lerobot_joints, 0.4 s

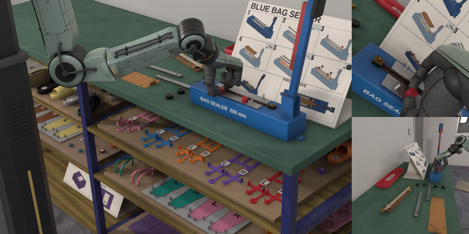R joints 47 0 110 29 -81 -44, 465 -252 59, 5 0 -100, 100 0 5, 4, tips 22 39 128, 25 70 130, 8 54 76, -13 52 67. Torso joints 716. Base. Camera -673 -1318 795, 59 66 -46, 73 -68 -5
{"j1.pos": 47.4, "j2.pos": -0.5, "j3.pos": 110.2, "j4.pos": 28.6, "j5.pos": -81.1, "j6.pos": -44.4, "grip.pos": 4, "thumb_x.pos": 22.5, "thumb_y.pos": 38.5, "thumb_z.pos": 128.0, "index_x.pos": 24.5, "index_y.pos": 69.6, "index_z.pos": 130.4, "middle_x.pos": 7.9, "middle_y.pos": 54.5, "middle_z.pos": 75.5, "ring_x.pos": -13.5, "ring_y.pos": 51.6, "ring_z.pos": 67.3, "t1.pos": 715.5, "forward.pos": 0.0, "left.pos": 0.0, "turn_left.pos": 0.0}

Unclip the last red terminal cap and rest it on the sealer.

{"j1.pos": 47.4, "j2.pos": -0.5, "j3.pos": 110.0, "j4.pos": 28.6, "j5.pos": -80.9, "j6.pos": -44.5, "grip.pos": 6, "thumb_x.pos": 22.5, "thumb_y.pos": 36.4, "thumb_z.pos": 128.1, "index_x.pos": 24.4, "index_y.pos": 71.9, "index_z.pos": 130.4, "middle_x.pos": 7.9, "middle_y.pos": 54.5, "middle_z.pos": 74.3, "ring_x.pos": -13.5, "ring_y.pos": 52.8, "ring_z.pos": 66.1, "t1.pos": 715.5, "forward.pos": 0.1, "left.pos": 0.0, "turn_left.pos": 0.0}
